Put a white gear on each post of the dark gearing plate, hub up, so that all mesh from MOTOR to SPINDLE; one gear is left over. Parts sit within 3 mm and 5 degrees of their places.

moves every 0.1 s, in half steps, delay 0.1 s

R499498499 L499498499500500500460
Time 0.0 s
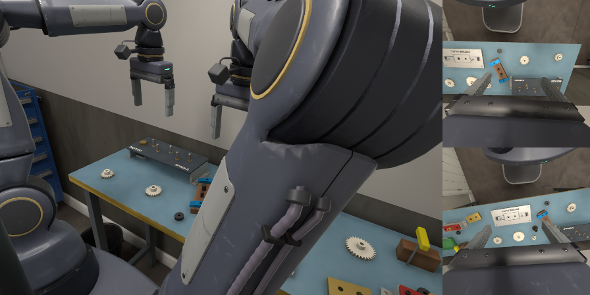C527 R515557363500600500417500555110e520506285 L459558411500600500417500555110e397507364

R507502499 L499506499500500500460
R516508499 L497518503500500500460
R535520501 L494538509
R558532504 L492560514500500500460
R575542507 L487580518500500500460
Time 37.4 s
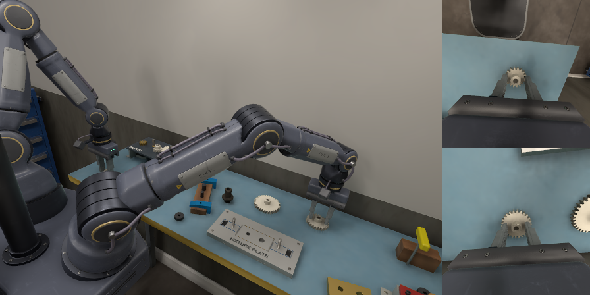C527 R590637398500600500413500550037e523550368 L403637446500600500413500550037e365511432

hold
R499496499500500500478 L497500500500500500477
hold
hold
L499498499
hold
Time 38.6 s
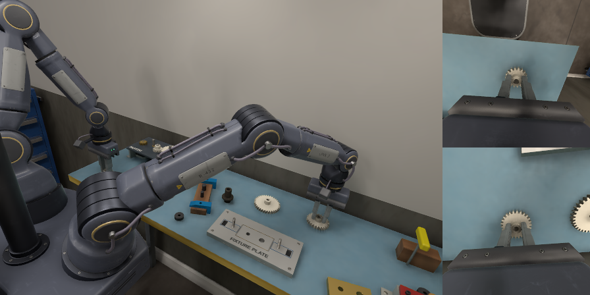C527 R591634398500600500413500550021e523549367 L403634446500600500413500550021e363510430

R494414500 L500422500
R480400509 L513406501
R462404519 L530406507500498500500
R438426537 L557426514500496500500
R418452548 L582448520499496499500
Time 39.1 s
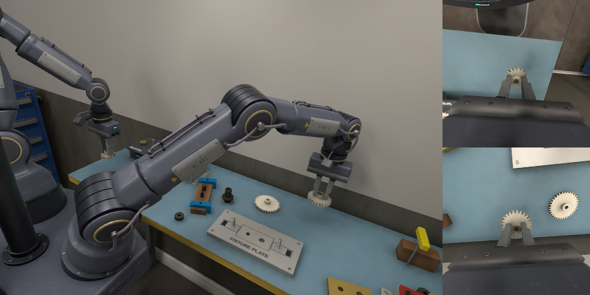C527 R583611402500600500413500550021e515536366 L410612448500600501413500549021e353507420

R407478554 L596474522499496499500
R400490555 L603490524500494500500
R400496555 L603500524500494500500
R400496555 L605500525501496499500
R401496557 L605500525501496499500
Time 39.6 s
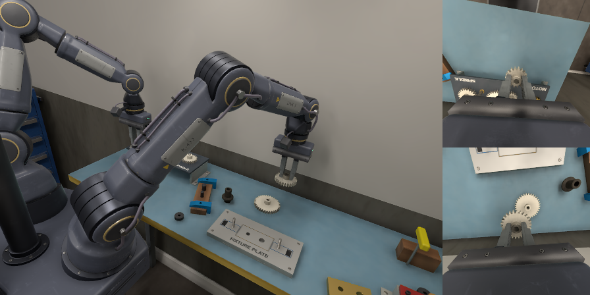C527 R557608417500600500413500550021e502524367 L438609455499600500410499545021e374511430

R403496555 L603500524501494499500
R401498557 L599500522
R397498558 L592500521501496499500
R403496555 L571504517
R405496553 L552508513
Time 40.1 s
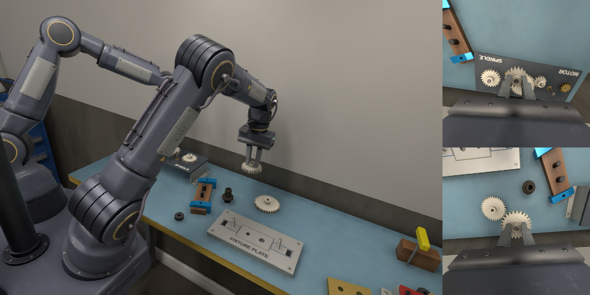C527 R534608431500600499413500550021e495519370 L461609460499600500409499541021e392518435

R420498544 L530514507
R435498537 L511516503
R456498524 L500510500
R472496514
R487498504 L496500499
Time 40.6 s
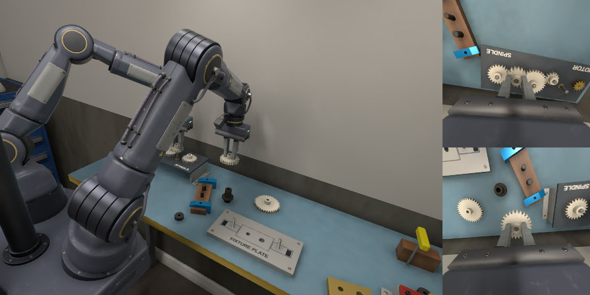C527 R517608441500600499413500550021e489518375 L467612462500600500409500541021e399523436

hold
R499498499
L499498499
L499500499
L499502499
L499506499
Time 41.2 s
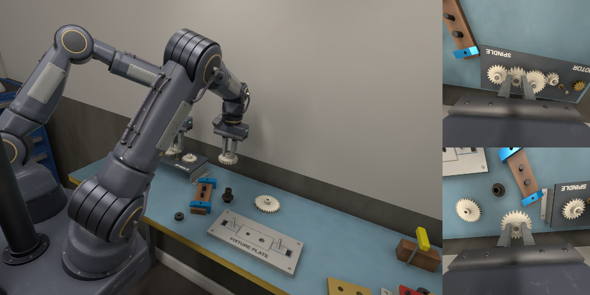C527 R516608441500600499413500550021e489518375 L467613462500600500409500541021e399523437

L497508500
L497508500
L499508499499500499500
L499510499
L499510499
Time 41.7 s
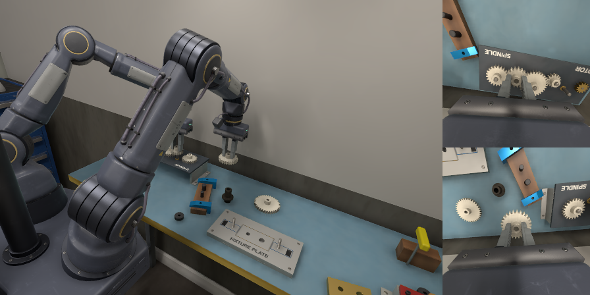C527 R516608441500600500413500550021e489518375 L467616462500600500409500541021e400524437

L497508500
L497508500
L497510497
L499510499
L497508500
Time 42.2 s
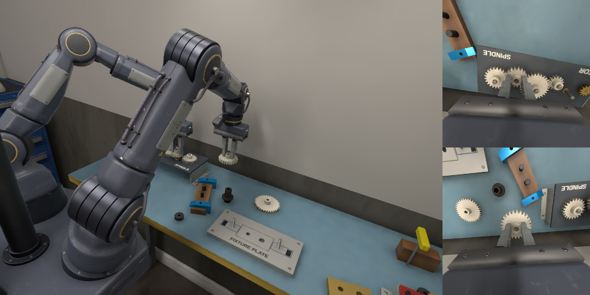C527 R516608441500600500413500550021e489518375 L467618462500600500409500541021e401525438

L497508500
L497510497
L499510499
L497508500
L497506500
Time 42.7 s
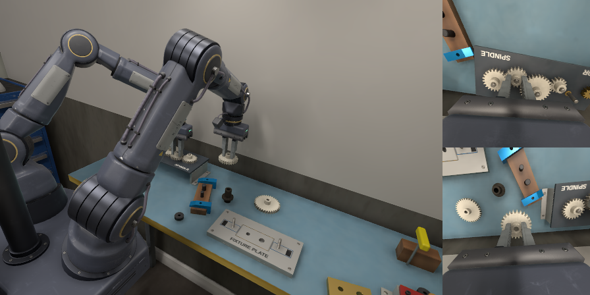C527 R516608441500600499413500550021e489518375 L467621462500600500409500541021e402526438

L497506500
hold
hold
L499502499500500500510
L499502499500500500509
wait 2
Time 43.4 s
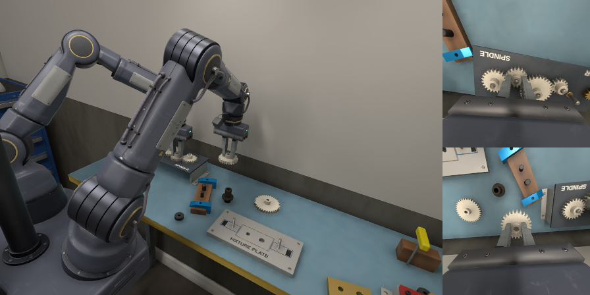C527 R516608441500600500413500550021e489518375 L467622462500600500409500541029e402526439

L496496499
L496486499
R496498499 L496472499
R486498506 L490456504
R473498513 L476448513
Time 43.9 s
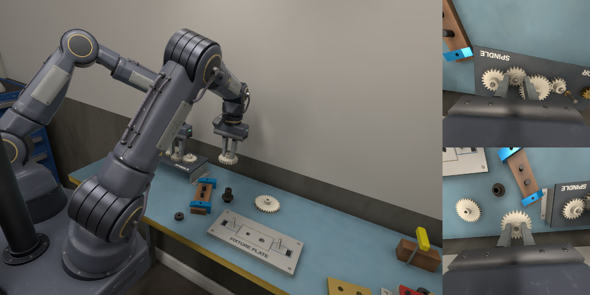C527 R516608442500600499413500550021e489518375 L467619462500600500409500541030e400524438

R448498527 L449460528
R428498538 L427482540
R411498550 L412492548
R404498554501502499500 L404496551
R400500555 L403498553
